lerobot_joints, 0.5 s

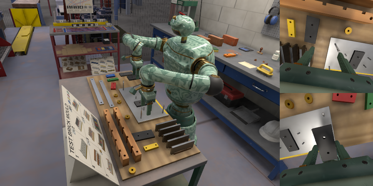R joints 111 19 -84 106 -120 119 47, 433 -35 998, -1 -1 -100, 0 -100 1, 52. L joints 122 56 -103 98 -115 113 0, 519 320 993, -1 -1 -100, -5 -100 1, 71. Torso joints 243. Base. Camera 863 977 1564, -35 -76 -54, -92 39 5
{"right_j1.pos": 110.9, "right_j2.pos": 19.4, "right_j3.pos": -84.0, "right_j4.pos": 106.2, "right_j5.pos": -119.6, "right_j6.pos": 119.5, "right_j7.pos": 47.5, "right_grip.pos": 47, "left_j1.pos": 122.5, "left_j2.pos": 56.3, "left_j3.pos": -103.2, "left_j4.pos": 97.5, "left_j5.pos": -114.8, "left_j6.pos": 112.9, "left_j7.pos": 0.1, "left_grip.pos": 65, "t1.pos": 243.2, "forward.pos": 0.0, "left.pos": 0.0, "turn_left.pos": 0.0}

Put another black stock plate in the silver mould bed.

{"right_j1.pos": 108.9, "right_j2.pos": 0.5, "right_j3.pos": -86.4, "right_j4.pos": 87.5, "right_j5.pos": -121.6, "right_j6.pos": 115.4, "right_j7.pos": 49.2, "right_grip.pos": 40, "left_j1.pos": 115.8, "left_j2.pos": 58.4, "left_j3.pos": -105.6, "left_j4.pos": 85.9, "left_j5.pos": -115.9, "left_j6.pos": 105.3, "left_j7.pos": -11.1, "left_grip.pos": 65, "t1.pos": 243.1, "forward.pos": 0.2, "left.pos": -0.1, "turn_left.pos": 0.0}
